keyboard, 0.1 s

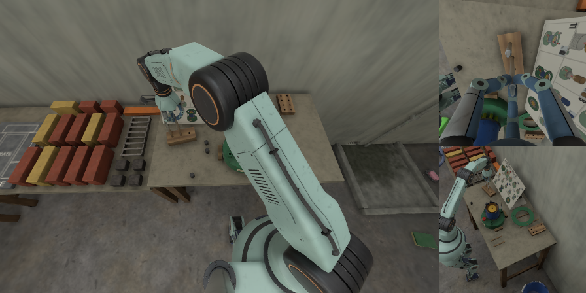R -204 567 445, -1 100 0, 41 0 91, 6, tips 0 -10 145, 8 5 146, -11 6 146. Base. Head 0 62. Camera 747, 0 89 46, 100 0 0

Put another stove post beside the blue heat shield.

> d13 r16 s4 q3 x6
